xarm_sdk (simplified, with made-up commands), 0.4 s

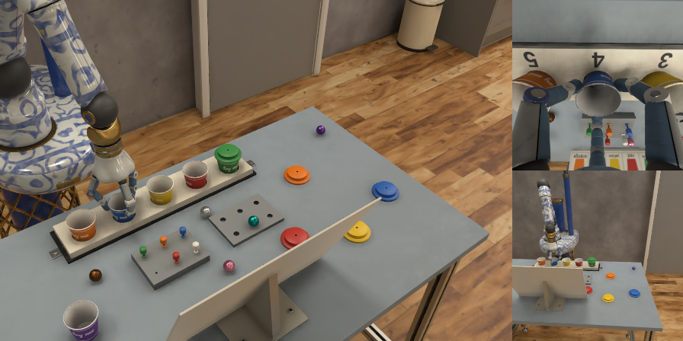R 380 108 62, 10 0 -99, 48 88 5, 53, tips 0 -33 146, 31 17 146, -30 16 146. Base. Camera 1251 -184 949, -59 46 -66, 59 81 4
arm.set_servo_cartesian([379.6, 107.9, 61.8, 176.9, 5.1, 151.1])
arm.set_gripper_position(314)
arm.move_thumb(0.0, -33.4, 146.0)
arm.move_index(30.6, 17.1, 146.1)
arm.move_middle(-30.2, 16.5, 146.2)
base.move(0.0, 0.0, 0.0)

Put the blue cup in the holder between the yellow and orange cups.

arm.set_servo_cartesian([379.2, 107.3, 62.3, 176.9, 5.2, 151.1])
arm.set_gripper_position(328)
arm.move_thumb(0.0, -34.8, 145.9)
arm.move_index(31.6, 18.1, 146.1)
arm.move_middle(-31.4, 16.8, 146.2)
